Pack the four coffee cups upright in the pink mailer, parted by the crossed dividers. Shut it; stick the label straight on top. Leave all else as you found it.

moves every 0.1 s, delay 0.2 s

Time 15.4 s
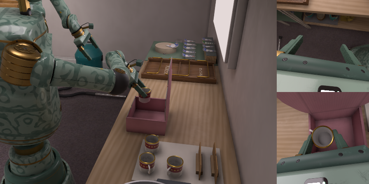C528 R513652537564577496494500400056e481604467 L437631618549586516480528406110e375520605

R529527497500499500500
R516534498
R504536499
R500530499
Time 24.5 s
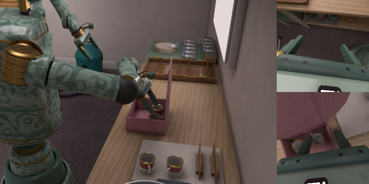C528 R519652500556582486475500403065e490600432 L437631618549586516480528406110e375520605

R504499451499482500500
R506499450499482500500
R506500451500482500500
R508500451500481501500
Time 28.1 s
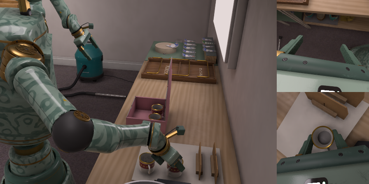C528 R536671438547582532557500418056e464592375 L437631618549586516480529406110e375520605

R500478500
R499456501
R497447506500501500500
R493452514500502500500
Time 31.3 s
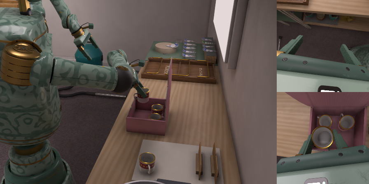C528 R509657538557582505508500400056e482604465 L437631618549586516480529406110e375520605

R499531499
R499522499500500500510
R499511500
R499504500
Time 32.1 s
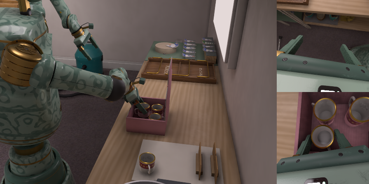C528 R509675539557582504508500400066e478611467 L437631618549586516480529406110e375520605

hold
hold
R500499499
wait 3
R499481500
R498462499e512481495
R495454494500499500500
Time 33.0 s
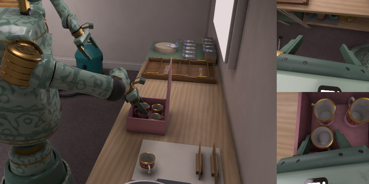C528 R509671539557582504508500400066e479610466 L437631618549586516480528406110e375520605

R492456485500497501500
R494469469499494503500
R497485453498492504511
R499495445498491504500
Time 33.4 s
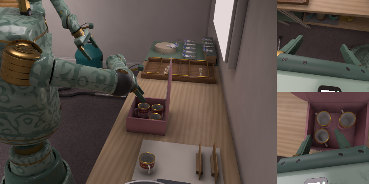C528 R506654532555583507513500401066e486601457 L437631618549586516480528406110e375520605

R499499445498490504500
R499500444497490504500
R499500445497490504500
R499500444498490504500
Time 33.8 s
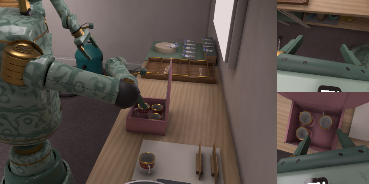C528 R506653509549586513528499404077e490599430 L437631618549586516480528406110e375520605

R499501443498490505500
R499501444498490505500
R499500445497490504500
R499500445497491504500
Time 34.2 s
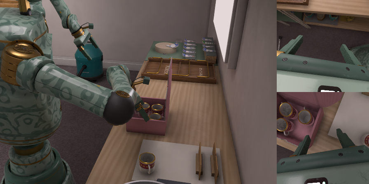C528 R506653485542589518542499409077e484596403 L437631618549586516480528406110e375520605

R499500445498491504500
R499500445498490504500
R499500445498490504500
R499501445498490504500
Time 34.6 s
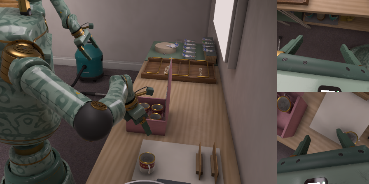C528 R506653461534592521555499417077e470590380 L437631618549586516480528406110e375520605

R500504449498490504500
R503514466498493503500
R505523485499496502500
R504518496
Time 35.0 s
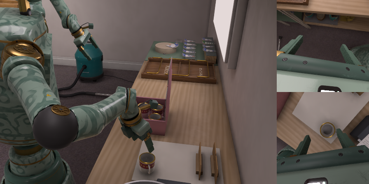C528 R507656441526594523566500424077e456585368 L437630618549586516480529406110e375520605

hold
hold
hold
R505513504
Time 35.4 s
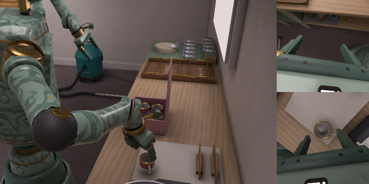C528 R508660439525594523567500425077e457586368 L437631618549586516480529406110e375520605

R509526508
R507527507
R503520504
R500511501
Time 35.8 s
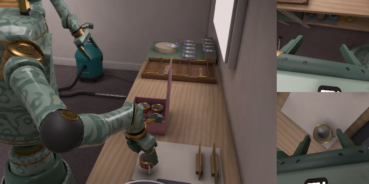C528 R510669442525594523567500425077e460591372 L437631618549586516480529406110e375520605

hold
hold
R500499500500500500474
hold
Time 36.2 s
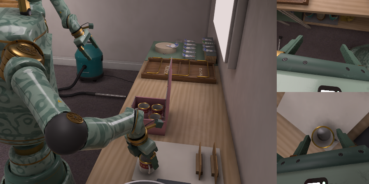C528 R510672442525594523567500425077e461592373 L437631618549586516480529406110e375520605

hold
R500500500
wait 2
R500477500500500500490
R500455501
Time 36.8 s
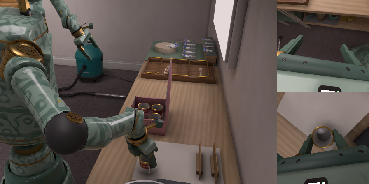C528 R511672442525594523567500425057e461592373 L437631618549586516480529406110e375520605

R499448508500503500500
R499454518500507500500
R499470532500512500500e523495517
R498486543500516499500e534501529
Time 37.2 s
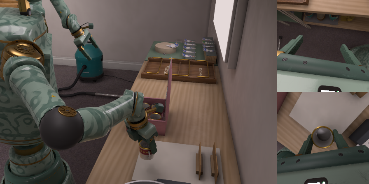C528 R510652446526594522563500422057e461586372 L437630618549586516480529406110e375520605

R497496548500518499500
R497500548500519500500
R496501548500519500500
R496501547501519499500
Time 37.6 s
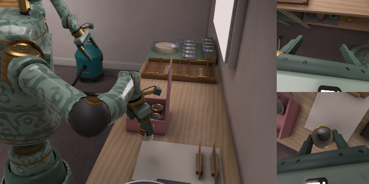C528 R509649465531594514541500409057e477588387 L437631618549586516480529406110e375520605

R496501547501519499500
R496501548501519500500
R495501548500518500500
R495501547500518500500
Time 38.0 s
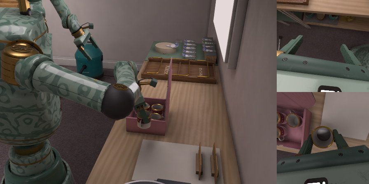C528 R507650486534594504513500401057e489590412 L437631618549586516480529406110e375520605

R495501546501519500500
R495501547501519499500
R495501547501518499500
R495501544501517500500
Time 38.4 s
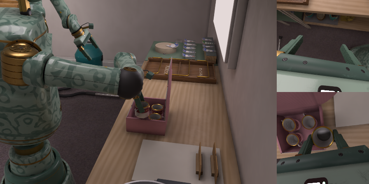C528 R505651507534594495485500401057e493588438 L437631618549586516480529406110e375520605

R497500527501510500500
hold
R500499499
R500499499500500500500
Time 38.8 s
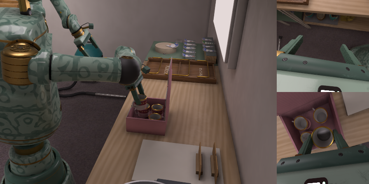C528 R504651520532594490469500405057e490588453 L437631618549586516480528406110e375520605

hold
hold
R501518495
R501537492
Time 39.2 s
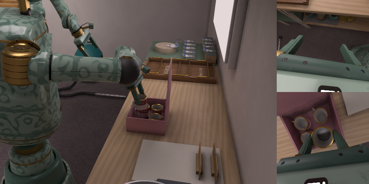C528 R504651519532594490469500405057e490588453 L437631618549586516480528406110e375520605

R501543494
R500539498
R499530500
R498521499500499500510
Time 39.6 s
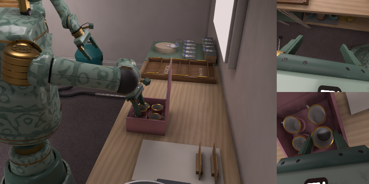C528 R505668517532594489469500405057e488599453 L437631618549586516480529406110e375520605

R499511499500499500508
hold
hold
hold
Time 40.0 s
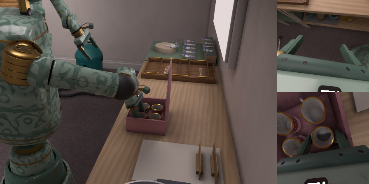C528 R505674517533594490470500405065e487602453 L437631618549586516480529406110e375520605

hold
R499482500
R498464500
R496454498500502500500
R495454493501504501500
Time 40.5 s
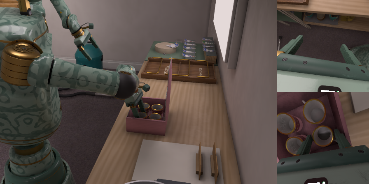C528 R504667517533594490470500405065e488598452 L437631618549586516480529406110e375520605

R499465480502509501500
R504479465502514501500
R507489457503517502500
R509494455503519502460
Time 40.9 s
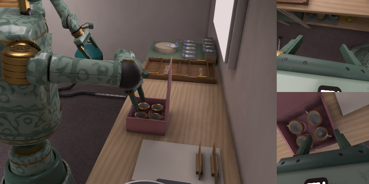C528 R504652509531595489458503409065e492587444 L437631618549586516480528406110e375520605

R509497457503518502460
R509497457503518502460
R509498457503518502500
R510498458503518502500
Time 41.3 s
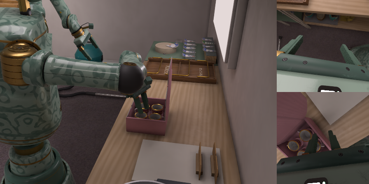C528 R508650490524596486435506424024e493584426 L437631618549586516480528406110e375520605

R511498459503518502500
R510498461502517502500
R511499462502518502500
R511500462503518502500
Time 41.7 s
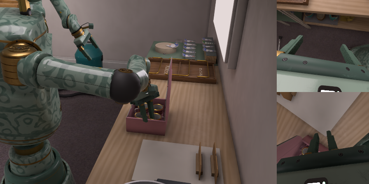C528 R513649473518597485417507445024e490582410 L437631618549586516480528406110e375520605

R511500463503518502500
R512500464502518501500
R513500465502518501500
R513501466502518502500
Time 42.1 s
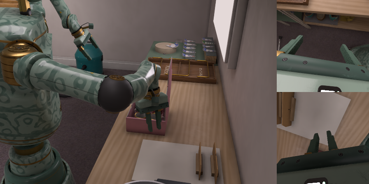C528 R518649457511598486405506470024e485582398 L437631618549586516480529406110e375520605

R513502467503517502500
R513502467503517501500
R513501467502518501500
R514501468502518501500
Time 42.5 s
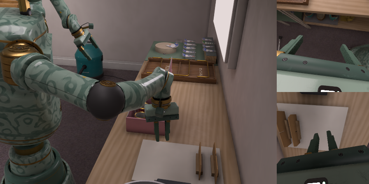C528 R524650442505599488400504496024e480582390 L437631618549586516480529406110e375520605

R514502468502518501500
R513503468502517501500
R514502468502517501500
R513501470503517501500
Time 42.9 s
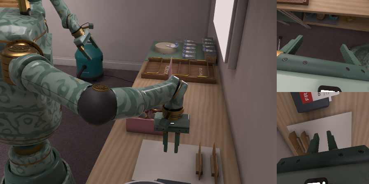C528 R530651428500600491403502523024e476582386 L437631618549586516480529406110e375520605

R508500482502510501500
R502500494500503500500
hold
hold
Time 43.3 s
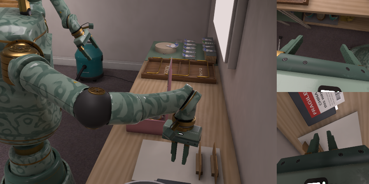C528 R534651419497600494408500539024e475582384 L437631618549586516480529406110e375520605

hold
hold
B501499505
B504495519
B507490537
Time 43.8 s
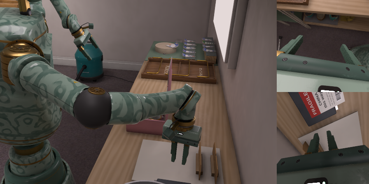C528 R534651420498600494408500539024e476582385 L437631618549586516480529406110e374520605

B510486550
B512485555
B511486552
B508490539
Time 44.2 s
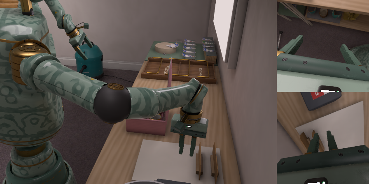C528 R546651435498600494404500527024e495582395 L426631620547586521492529405110e364520599

B504495522
hold
hold
hold
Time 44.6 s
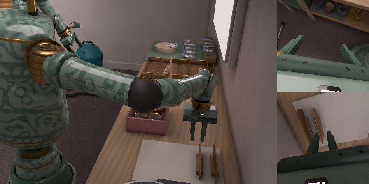C528 R554651449499600493402500518024e504582402 L416631621545586526501529404110e358520595

hold
hold
hold
R517506497499500496500
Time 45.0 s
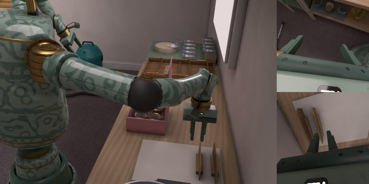C528 R554651449499600493402500518024e504582401 L416631621545586526501529404110e358520595

R534513494498501492500
R536518494499501493500
R530520496499500494500
R520522497
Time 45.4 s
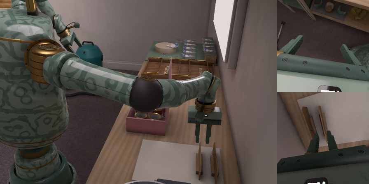C528 R563655447505600492402507519024e506585406 L416631621545586526501529404110e358520595

R511522498500500498500
R506520498
R503516499
R501509500
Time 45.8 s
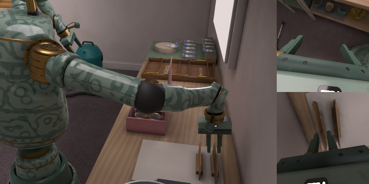C528 R571665446509599491402511518024e508591412 L416631621545586526501529404110e358520595

hold
hold
R500500499500500500476
hold
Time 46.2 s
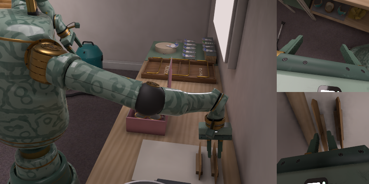C528 R571668446510599491402511518024e508592413 L416631621545586526501529404110e358520595

hold
hold
hold
hold
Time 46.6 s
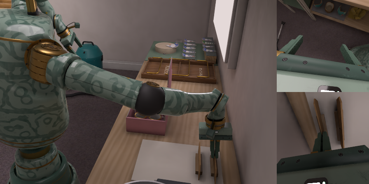C528 R571668446509599491402511518003e508592413 L416631621545586526501529404110e358520595

hold
hold
hold
hold
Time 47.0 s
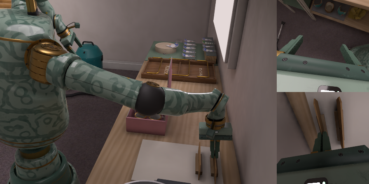C528 R571668446509599491402511518003e508592413 L416631621545586526501529404110e358520595

hold
R498488501
R497476501
R495465501
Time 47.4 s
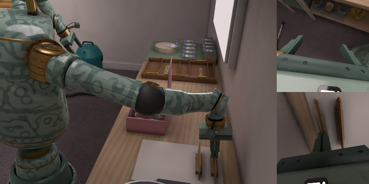C528 R571668446509599491402511518003e508591412 L416631621545586526501529404110e358520595

R491461501
R482459502e495478481
R471461503e491478476
R458471504
